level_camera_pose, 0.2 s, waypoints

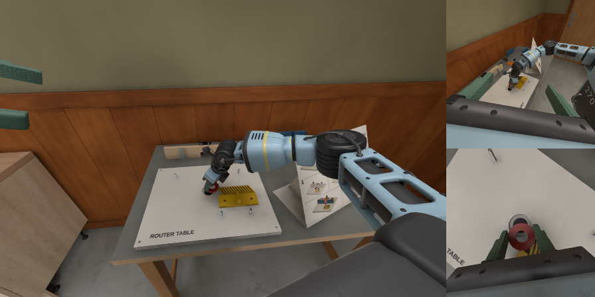R -51 522 483, -30 94 19, 55 0 84, 51. L -261 65 217, 74 40 53, 49 21 -84, 110. Base. Camera 592, 0 57 82, 100 0 0
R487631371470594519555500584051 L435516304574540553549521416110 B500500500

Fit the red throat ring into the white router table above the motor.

R487631371470593519555500583041
